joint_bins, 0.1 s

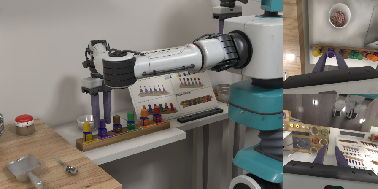R joints 116 40 -92 95 -69 102 -123, 450 -190 262, 0 0 -100, 0 100 0, 38. L joints 59 83 -59 105 87 -91 -145, 388 461 67, 0 0 -100, 25 -97 0, 38. Torso joints 384. Base. Camera -768 1040 554, 80 -52 -29, -55 -84 -2

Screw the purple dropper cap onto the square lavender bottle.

128 128 128 128 128 128 128 76 128 128 128 128 128 128 128 88 128 128 128 128
